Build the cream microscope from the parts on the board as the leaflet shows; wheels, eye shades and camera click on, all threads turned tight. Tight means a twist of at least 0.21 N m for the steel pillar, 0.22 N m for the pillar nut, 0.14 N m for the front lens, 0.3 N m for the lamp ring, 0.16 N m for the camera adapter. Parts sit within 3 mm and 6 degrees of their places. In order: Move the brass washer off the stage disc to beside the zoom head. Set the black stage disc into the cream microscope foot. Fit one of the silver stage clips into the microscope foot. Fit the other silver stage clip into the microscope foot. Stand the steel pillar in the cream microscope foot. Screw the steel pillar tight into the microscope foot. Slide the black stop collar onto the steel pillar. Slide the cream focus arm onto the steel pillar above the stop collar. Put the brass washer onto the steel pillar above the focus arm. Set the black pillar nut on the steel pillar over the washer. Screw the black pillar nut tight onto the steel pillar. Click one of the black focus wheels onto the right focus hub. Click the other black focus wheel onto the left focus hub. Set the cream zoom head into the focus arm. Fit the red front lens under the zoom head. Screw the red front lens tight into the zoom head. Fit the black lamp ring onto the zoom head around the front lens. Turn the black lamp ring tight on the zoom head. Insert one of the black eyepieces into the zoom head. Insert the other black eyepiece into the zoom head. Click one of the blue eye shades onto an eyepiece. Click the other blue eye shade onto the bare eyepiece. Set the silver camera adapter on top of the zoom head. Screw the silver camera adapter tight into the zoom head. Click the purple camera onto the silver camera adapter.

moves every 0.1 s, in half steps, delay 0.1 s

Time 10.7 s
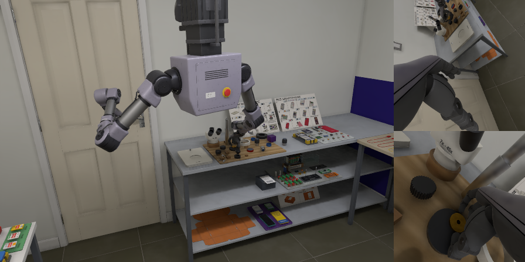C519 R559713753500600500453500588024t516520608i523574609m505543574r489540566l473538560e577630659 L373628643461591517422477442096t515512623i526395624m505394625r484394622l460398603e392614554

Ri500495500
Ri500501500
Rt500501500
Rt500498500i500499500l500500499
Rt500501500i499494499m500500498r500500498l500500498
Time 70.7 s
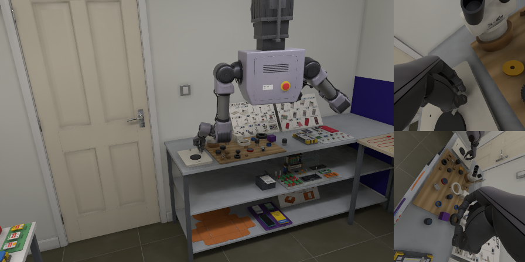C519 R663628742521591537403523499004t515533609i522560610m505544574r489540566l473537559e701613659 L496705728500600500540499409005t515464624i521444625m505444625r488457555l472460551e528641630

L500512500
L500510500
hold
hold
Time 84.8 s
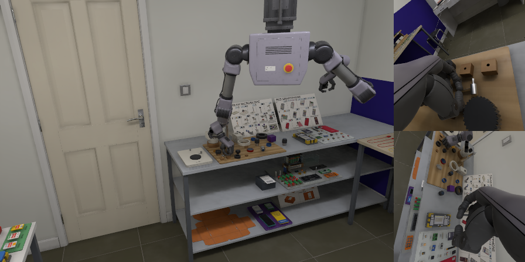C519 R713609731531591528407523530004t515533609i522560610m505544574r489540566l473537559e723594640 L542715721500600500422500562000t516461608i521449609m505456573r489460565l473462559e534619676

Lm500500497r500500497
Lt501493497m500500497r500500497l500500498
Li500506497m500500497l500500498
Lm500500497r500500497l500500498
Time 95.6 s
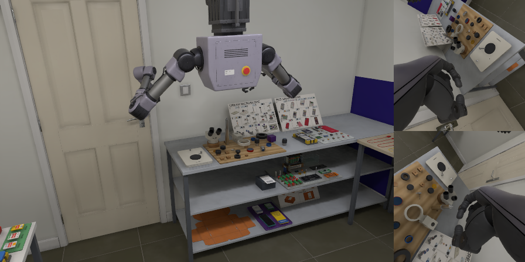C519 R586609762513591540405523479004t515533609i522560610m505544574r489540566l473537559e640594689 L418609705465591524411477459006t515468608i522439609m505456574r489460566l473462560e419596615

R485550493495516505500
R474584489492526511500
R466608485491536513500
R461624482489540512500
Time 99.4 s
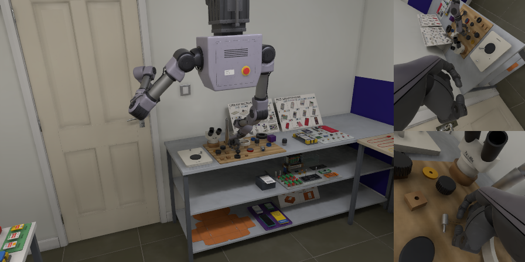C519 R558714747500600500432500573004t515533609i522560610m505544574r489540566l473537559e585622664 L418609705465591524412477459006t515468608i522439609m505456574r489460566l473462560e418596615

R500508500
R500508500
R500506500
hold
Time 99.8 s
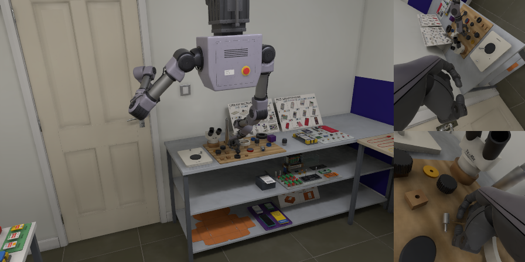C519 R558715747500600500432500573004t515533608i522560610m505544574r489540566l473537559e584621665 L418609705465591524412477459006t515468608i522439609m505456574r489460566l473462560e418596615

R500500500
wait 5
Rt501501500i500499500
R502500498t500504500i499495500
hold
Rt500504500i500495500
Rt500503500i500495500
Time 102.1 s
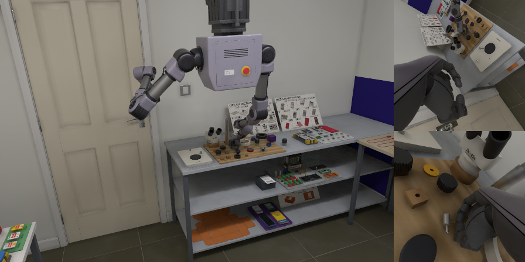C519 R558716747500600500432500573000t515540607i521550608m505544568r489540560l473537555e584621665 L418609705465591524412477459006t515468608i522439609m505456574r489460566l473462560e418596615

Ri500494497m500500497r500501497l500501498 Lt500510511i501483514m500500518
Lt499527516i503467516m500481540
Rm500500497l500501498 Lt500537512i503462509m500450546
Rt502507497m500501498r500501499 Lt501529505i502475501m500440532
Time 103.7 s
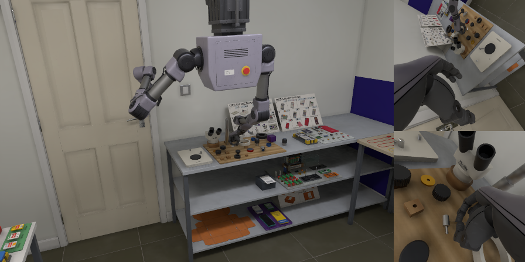C519 R556701746499600499431500572000t515540607i521550609m505545563r488543556l472539551e587622656 L420610705468591525410480460071t515496624i525408626m505410625r489460566l473462560e420597616

R476372499494490511500 L574542525505516464500t500488500i499509500m500511500
R464372497489486514500 L594554531505520454500t500489500i499510500m500511500
R450380496484480517500 L599558534506522450500t500490500i499511500m500511500
R429392496481472525500 L601558535506522448500t500491500i499511500m500511500
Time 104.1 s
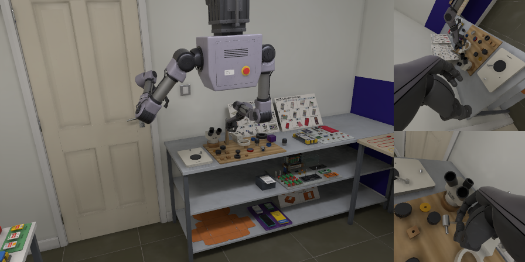C519 R550674745491599493425498566000t515540607i521550609m505545563r488543556l472539551e587622656 L438620712499595531404507472046t515482625i524419626m505423625r489460566l473462560e431607621

R407414494475462534500 L601560535506524448500t500492500i499511500m500505500
R395448493472458539500 L599560534508522451500t500497500i500505500m500505500
R383482493469454543500 L603562537508522449500t500497500i500505500
R385510491469456543500 L599560534506522452500t500498499i500502499l500500499
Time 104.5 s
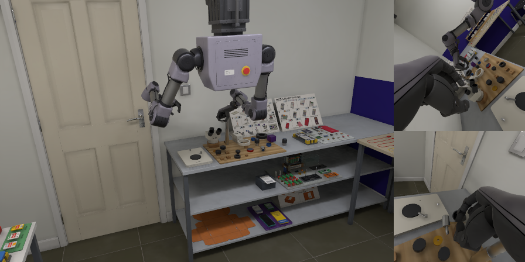C519 R528658743473592470411488544000t515540607i521550609m505545563r488543556l472539551e579620673 L462633720540586533411545490028t515474625i523430625m505432625r489460566l473462560e448615632

R401520494474462536500 L584550529504520460500t500499500i500501500
R411524496477466532500i500493496l500501500 L578548528504516462500i500501500
R425524495482474527500 L576548528505514466500
R440522496485480522500 L580552528504514470500l500500501
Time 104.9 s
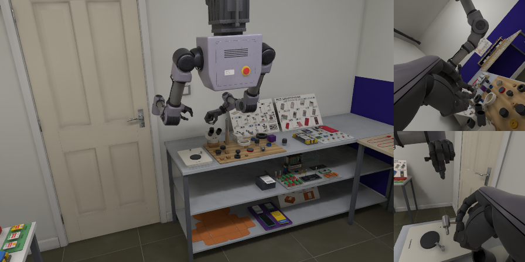C519 R507663740464575445407471522000t515540607i521550609m505545563r488543556l472540551e568610692 L482643726569567528429571504025t515473624i522432625m505433625r489460566l473462559e460615645

R462514496491486514500 L567544522502510480500i500501500
L546530515
L522518502
L510508500
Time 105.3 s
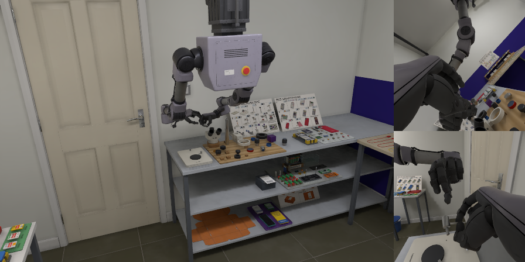C519 R501665739463569438408464516000t515540607i521549609m505545563r488543556l472540551e564604701 L495651731578557525439579509025t515473625i522433625m505434625r489460566l473462560e466612654

L500502502500500500500
hold
hold
hold
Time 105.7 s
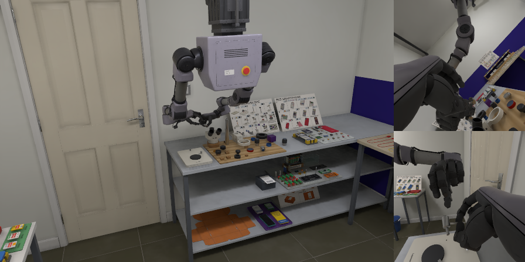C519 R501665739463569438408465516000t515540607i521549609m505545563r488543556l472540551e564604700 L496652731578557525439579509025t515473625i522433625m505434625r489460566l473462560e466612655

hold
hold
R498500500
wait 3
L505506497508498502500
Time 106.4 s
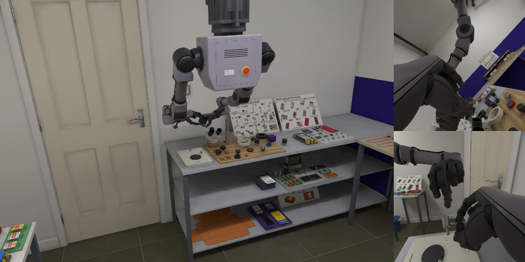C519 R500665739463569438408465516000t515540607i521549609m505545563r488543556l472540551e564604700 L495652731578557525439579509025t515473625i522433625m505434625r489460566l473462560e466612655

L511514496518496502500
L517520497520496500500
R500500500 L520522500520496502500
L522520504
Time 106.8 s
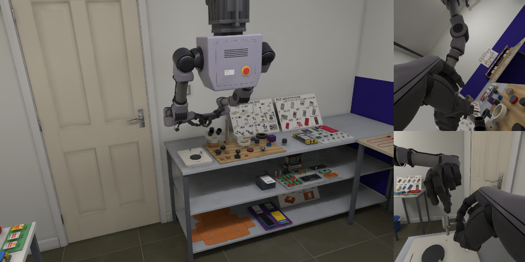C519 R500665739463569438408465516000t515540607i521549609m505545563r488543556l472540551e564604700 L499656731576554535438576519025t515473625i522433625m505434625r489460566l473462560e468613653

L521514506504500501500
L516510509
L513510507500500500500
L509506504
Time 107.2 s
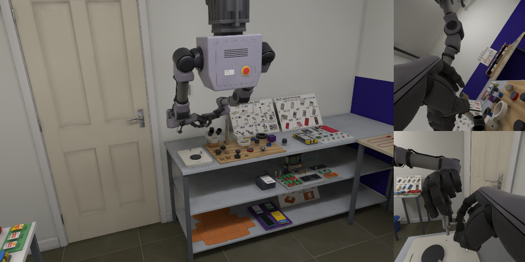C519 R500665739463569438408465516000t515540607i521549609m505545563r488543556l472540551e564604700 L503658732576554536438576520025t515473625i522433625m505434625r489460566l473462560e470612656

hold
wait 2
Lt500496500i500503500m500503500
Lt500494500i500505500m500505500
Lm500505500
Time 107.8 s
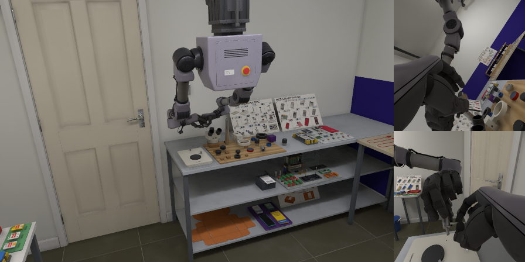C519 R500665739463569438408465516000t515540607i521549609m505545563r488543556l472540551e564604700 L503659733576554536438576520022t515472625i522435625m505435625r489460566l473462560e470612656

Lt500495500i500505500m500505500
Lt500495500i500505500m500505500
Lt500495500i500505500m500505500
Lt500495500i500505500m500505500
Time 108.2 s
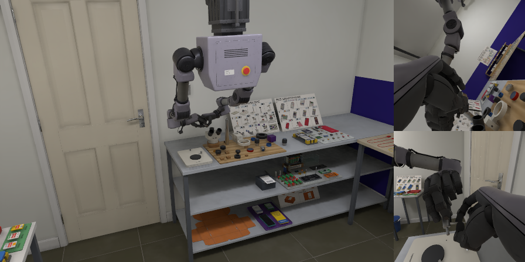C519 R500665739463569438408465516000t515540607i521549609m505545563r488543556l472540551e564604700 L503659733576554536437576520009t515466625i522441625m505441625r489460566l473462560e470612656

Lt500500499i500505500m500501500
Lt500500499i499505500m500500499
Lt500494498i500501499m500503498
Lt501489497i500502498m500505498r500500498l500500498
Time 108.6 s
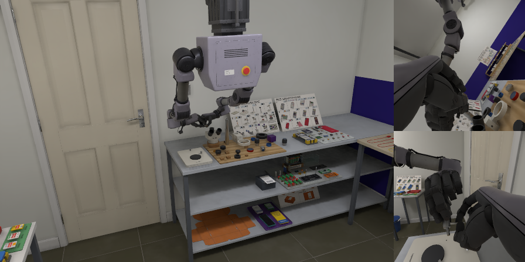C519 R500665739463569438408465516000t515540607i521549609m505545563r488543556l472540551e564604700 L503659732576554536438576520007t515466624i521445626m505442626r489460566l473462560e470612656

Lt501488497i500502498m500506498r500500497
Li500504499l500500497
Lt501491498r500500497
Lr500500497l500500498
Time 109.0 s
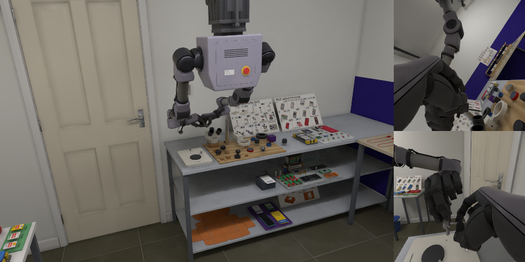C519 R500665739463569438408465516000t515540607i521549609m505545563r488543556l472540551e564604700 L503659733576554536437576520005t515463624i521444625m505442626r489460563l473462557e470612656

Ll500500498
Lt501490497r500500497l500500498
Rt501504499i500496498
Rt500501500i500499500 Lr500499497l500499498
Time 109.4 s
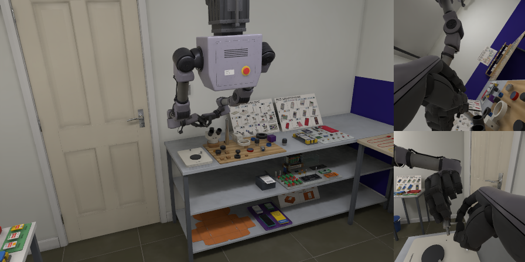C519 R500665739463569438408465516000t515540607i521549609m505545563r488543556l472540551e564604700 L503659733576554536437576520005t515463625i521445625m505443626r489460560l473462555e470612656

Rt500499500i500501500
hold
Rt500499499i500501499 Lr500499499l500499498
Rt500499500i500501500
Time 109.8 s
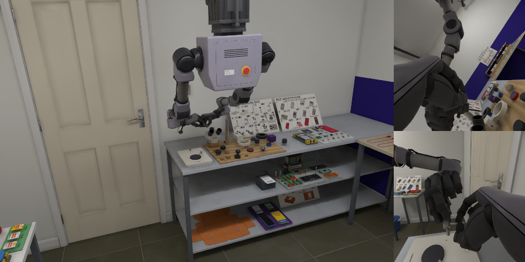C519 R500665739463569438408465516000t515538608i521551609m505545563r488543556l472540551e564604700 L503659733576554536437576520004t515463625i521445625m505443626r488459557l473461553e470612656

Rt500494500i500506500m500500501
Rt501491500i501510500m500499505r500498505l500498504 Lt500491497r500499499l500499499
Rt501494500i501508500m500498507r500499505l501497505
Rt500498501m500498508r500499505l501498506
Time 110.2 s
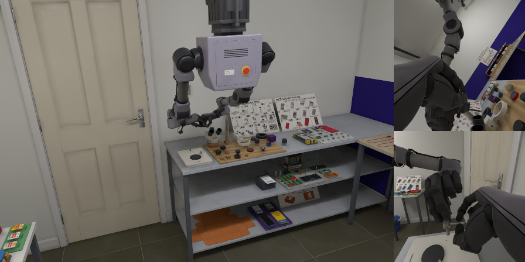C519 R500665739463569438408465516004t515532607i522558609m505544566r488541558l473539553e564604700 L503659733576554536437576520004t515463625i521445625m505442626r488458556l472460551e470612656

Rt500502501m500500506r500499506l500499505
hold
Rm500501502r500499504
hold
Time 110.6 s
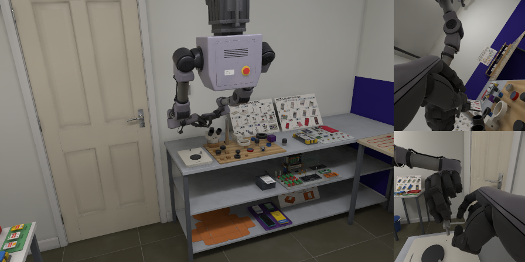C519 R500665739463569438408465516004t515533608i522560609m505544573r489540565l473538559e564604700 L503659733576554536438576520005t515463625i521445625m505442626r488457556l472460551e470612656

R502496502m500500501
R506490509
R511482516
R514474523
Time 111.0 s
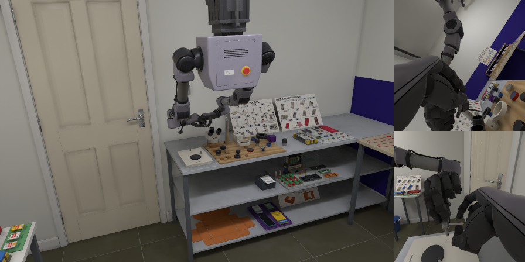C519 R501663740463569438408465516004t515533608i522560609m505544574r489540566l473538559e564604701 L503659732576554536438576520005t515463625i521445625m505442626r488457556l472460551e470612656

R514472523
R513478519
R508488512
hold
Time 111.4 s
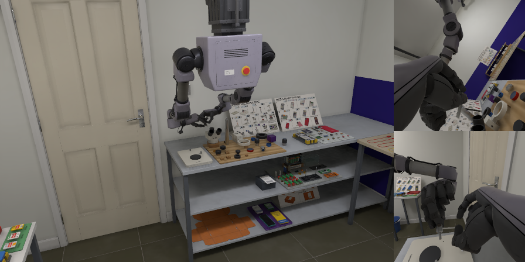C519 R504658745463569438408465516004t515533608i522560609m505544574r489540566l473538559e566603703 L503659733576554536438576520005t515463625i521445625m505442626r488457556l472460551e470612656

hold
hold
R518488504507498497500
R538476506516496493500
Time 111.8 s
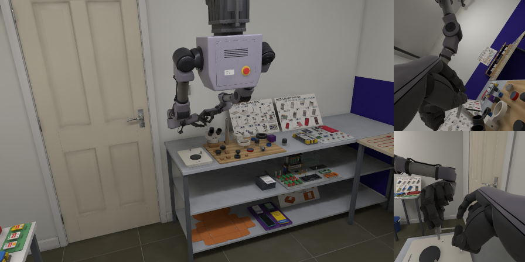C519 R504657745463570438408465516004t515533608i522560609m505544574r489540566l473538559e567604702 L503659733576554536437576520005t515463625i521445625m505442626r488457556l472460551e470612656

R565460509525494487500
R587442513534492484500
R601432516540490482500
R605432515543490480500 L500500500
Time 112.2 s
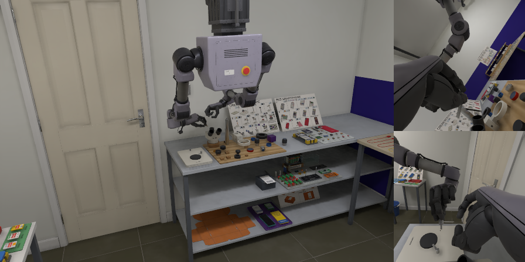C519 R521648748473585455404472504004t515533608i522560609m505544574r489540566l473538559e577611694 L503659733576554536438576520005t515463625i521445625m505442626r488457556l472460551e470612656

R603434515543490480500
R607432515543488478500
R605434515543488480500
R607432515543488480500
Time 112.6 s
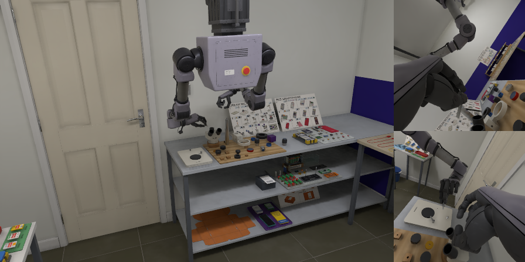C519 R544633753489598484401488490004t515533608i522560609m505544574r489540566l473538559e593613692 L503659732576554536438576520005t515463625i521445625m505442626r488457556l472460551e470612656

R609434516543488478500
R605434515543488480500
R605436515543490480500
R601442514541490480500
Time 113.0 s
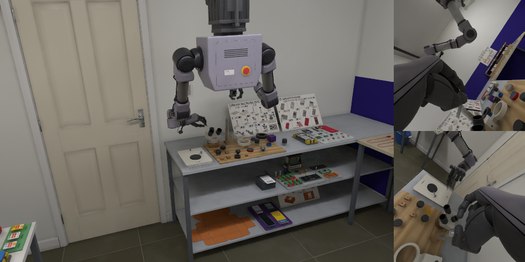C519 R568618758504598518402508481004t515533608i522560609m505544574r489540566l473538559e617606691 L503659733576554536437576520005t515463625i521445625m505442626r488457556l472460551e470612656

R581452512534492484500
R553468509522494490500
R526486503
R510496502502500498500
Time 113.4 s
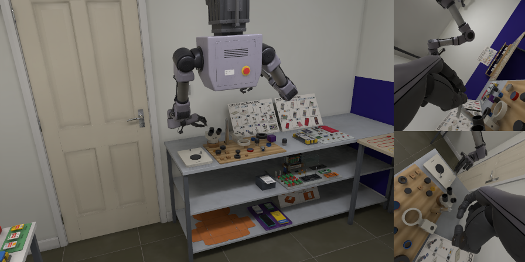C519 R584609761513591540405523479004t515533608i522560609m505544574r489540566l473538559e637595689 L503659732576554536438576520005t515463625i521445625m505442626r488457556l472460551e470612656

hold
hold
R500500500
B503493492
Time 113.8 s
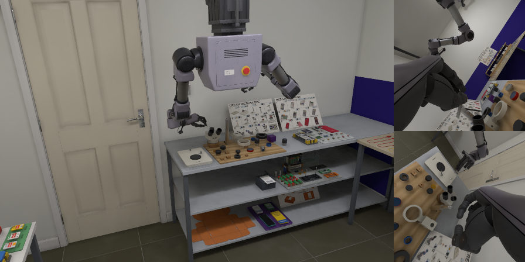C519 R584609761513591540405523479004t515533608i522560609m505544574r489540566l473538559e638595689 L503659732576554536437576520005t515463625i521445625m505442626r488457556l472460551e470612656

B507481476
B512467459
B515457446
B517451438
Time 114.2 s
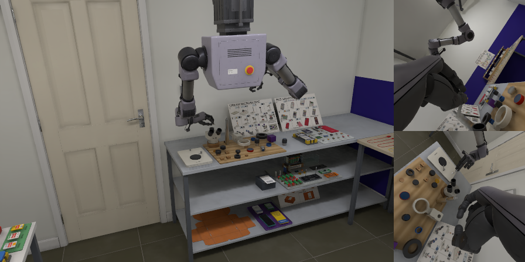C519 R610609763517591539403523490004t515533608i522560609m505544574r489540566l473538559e655595685 L526659744580554527440576527005t515463625i521445625m505442626r488457556l472460551e485612672

B518449436
B517451439
B514460450
B510472464
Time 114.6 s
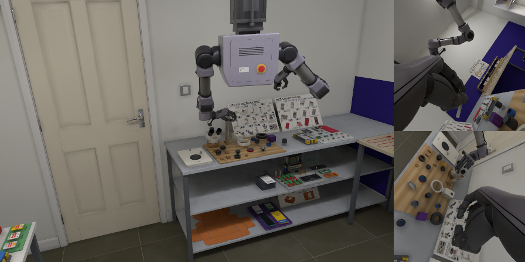C519 R655609760524591534403522509004t515533608i522560609m505544574r489540566l473538559e682595676 L569659758584554511447576538005t515463625i521445625m505442626r488457556l472460551e512612693

Lt502491498i500505498 B505486481
hold
hold
hold
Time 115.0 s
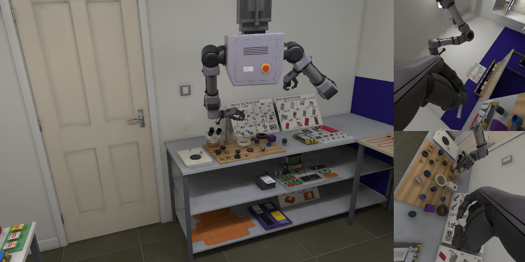C519 R659609759525591534403522511004t515533608i522560609m505544574r489540566l473538559e687595673 L573659758584554509447575539004t515464625i521445625m505443626r488457556l472460551e517612696

hold
hold
hold
L490496498491502506500
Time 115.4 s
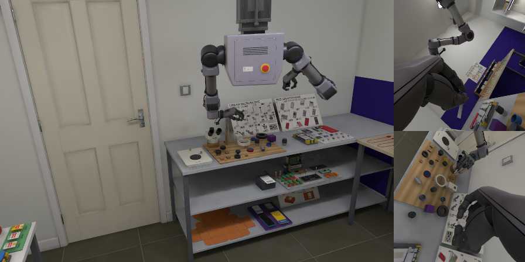C519 R659609759525591534403523511004t515533608i522560609m505544574r489540566l473538559e686595674 L573659758584554509447576539004t516464625i521445625m505443626r488457556l472460551e517612696

L480492496477504512500
L467488491463506521500
L457484489449508531500
L453486489444506536500t500490496
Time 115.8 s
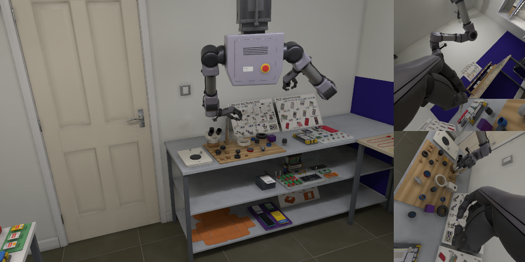C519 R659609759525591534403523511004t515533608i522560609m505544574r489540566l473538559e686595674 L566657755574566490437575521004t516464625i521445625m505443626r488457556l472460551e515613695

L453490491445502538500t500489496
L453492489447498542500t500488496i500505498m500506498
L455492489449496543500t501487496m500507497
L456492487449490543500
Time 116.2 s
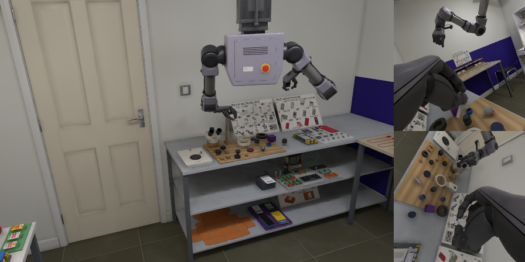C519 R659609759525591534403523511004t515533608i522560609m505544574r489540566l473538559e686595674 L554655751550575457415551490004t515463625i521445625m505442626r488457556l472460551e513613695

L455492489451484543500
L455494489454478544500t501488496
L457494491456474544500
L456496493459468543500
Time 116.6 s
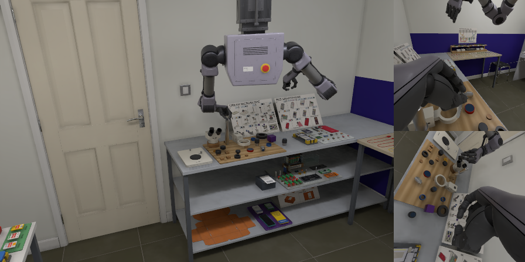C519 R659609759525591534403523511004t515533608i522560609m505544574r489540566l473538559e686595674 L544653749537572441408518465004t515463625i521445625m505443626r488457556l472460551e510614692

L455496493463464542500
L453496492465460542500
L453496492469460541500
L450496494473456542500
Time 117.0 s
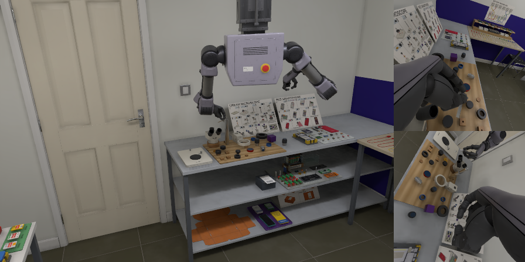C519 R659609759525591534403523511004t515533608i522560609m505544574r489540566l473538559e686595674 L534652747534566433423478440004t515463625i521445625m505443626r488457556l472460551e506617686

L449496492477454544500
L449498490481452543500
L447498489483450542500
L445500487488450540500
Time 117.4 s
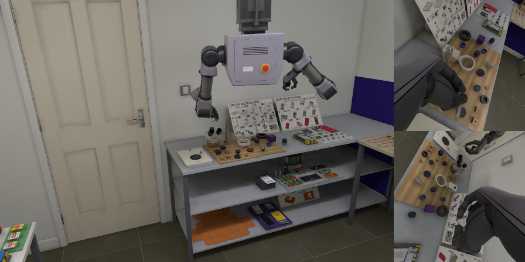C519 R659609759525591534403523511004t515533608i522560609m505544574r489540566l473538559e686595674 L523652745537567436462448424004t515463624i521445625m505443626r488457556l472460551e503619678

L446500485492450541500
L446502483492448541500
L447504481492448541500
L445506479494448540500
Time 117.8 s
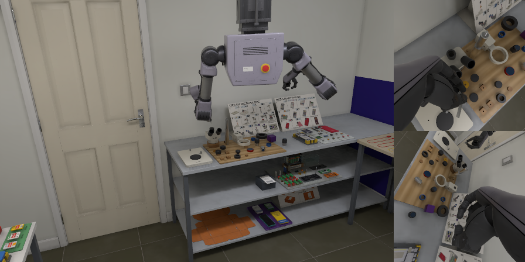C519 R659609759525591534403523511004t515533608i522560609m505544574r489540566l473538559e686595674 L511652742539575447511438422004t515463625i521445625m505443626r488457556l472460551e503621670

L446508475494446540500
L444514472492446539500
L449516471492446537500
L449520471493444535500
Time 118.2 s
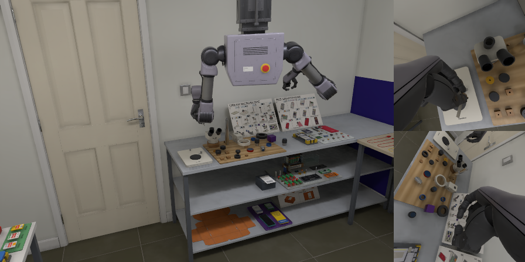C519 R659609759525591534403523511004t515533608i522560609m505544574r489540566l473538559e686595674 L498655736536584459558445440004t515463624i521445625m505443626r488457556l472460551e506622663

L449524467491444535500
L449528467491444535500
L452532466493444533500
L454538466497444534500
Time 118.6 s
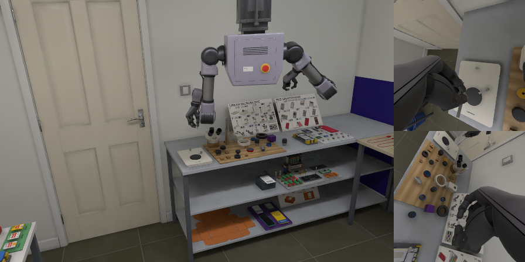C519 R659609759525591534403523511004t515533608i522560609m505544574r489540566l473538559e686595674 L487661729530590469589462476004t515463625i521445625m505443626r488457556l472460551e507622658

L452546464499444536500
L452558466509448536500
L451572472519452538500
L456596475522460533500
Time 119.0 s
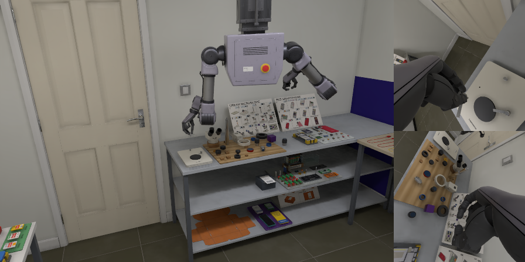C519 R659609759525591534403523511004t515533608i522560609m505544574r489540566l473538559e686595674 L475673723514598484598488513004t515463625i521445625m505443626r488457556l472460551e508622653

L461614480523468525500
L471610484519478518500
L482590490512488511500
L493566496507494504500
